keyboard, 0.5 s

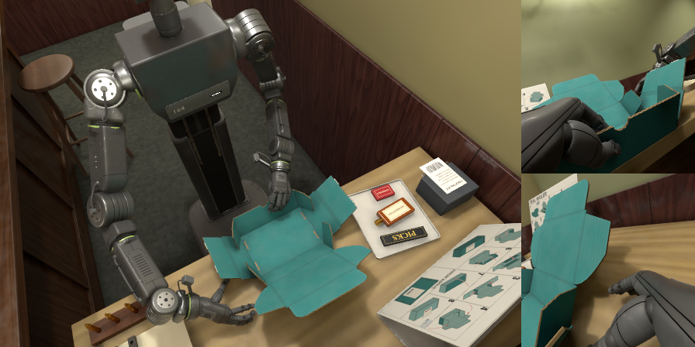R -157 919 268, 51 55 66, 71 17 -69, 81, tips 16 -7 104, 18 89 104, 3 101 103, -13 108 93, -29 98 78. L -63 927 532, -30 73 -61, -24 56 79, 0, tips 14 -36 104, 18 -45 105, 3 -43 105, -10 -41 101, -23 -39 92. Base. Camera 1818, -8 81 58, 99 10 0

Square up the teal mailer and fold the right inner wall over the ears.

R> d37 f15 w25 k8 q9 l8 L> thumb -1 0 1 ring 0 -1 1 little 1 0 -1
